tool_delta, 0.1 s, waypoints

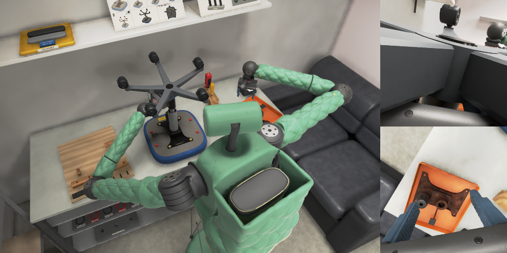R 326 1130 1291, 0 100 0, -95 0 31, 82. L -131 1045 1238, 76 -7 64, 64 1 -77, 49. Base. Camera 2251, -2 74 67, 100 3 0

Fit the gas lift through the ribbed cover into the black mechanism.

R501499499499500499500 L478501500500499499490 B500500500
